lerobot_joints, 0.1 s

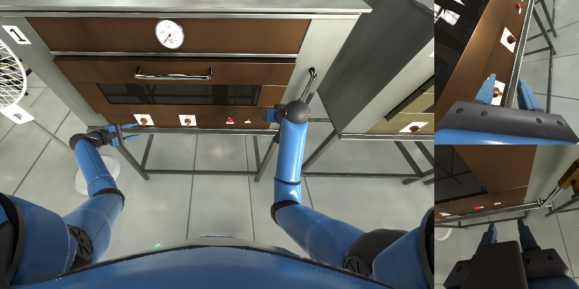R joints 2 18 117 5 -98 -1, 612 -219 1174, 61 6 -79, 3 -100 -5, 47. L joints 41 29 64 64 -87 35, 621 414 1066, 64 -64 -43, -62 -10 -78, 47. Torso joints 821. Camera 101 2 1734, 55 1 -83, 2 -100 0
{"right_j1.pos": 2.3, "right_j2.pos": 18.0, "right_j3.pos": 117.4, "right_j4.pos": 4.6, "right_j5.pos": -97.9, "right_j6.pos": -0.6, "right_grip.pos": 50, "left_j1.pos": 40.5, "left_j2.pos": 28.6, "left_j3.pos": 64.1, "left_j4.pos": 64.5, "left_j5.pos": -87.2, "left_j6.pos": 35.1, "left_grip.pos": 50, "t1.pos": 820.6}

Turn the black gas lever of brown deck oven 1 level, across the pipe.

{"right_j1.pos": 7.1, "right_j2.pos": 14.4, "right_j3.pos": 121.7, "right_j4.pos": 7.5, "right_j5.pos": -92.5, "right_j6.pos": -4.1, "right_grip.pos": 50, "left_j1.pos": 41.2, "left_j2.pos": 23.9, "left_j3.pos": 63.9, "left_j4.pos": 73.6, "left_j5.pos": -78.3, "left_j6.pos": 42.3, "left_grip.pos": 50, "t1.pos": 820.6}
